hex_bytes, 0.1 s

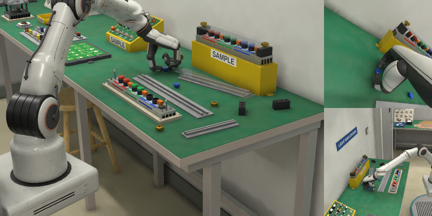R -2 687 1966, 4 100 1, 96 -4 29, 9, tips 24 44 155, 25 86 157, 8 61 105, -14 57 94, -31 56 85. Base. Camera 688, -1 39 92, 100 3 0

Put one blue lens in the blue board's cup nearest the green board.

8007FF7F2800800800FFF8028127F08027E87F58008008008007F37FF80080D7F3800800800
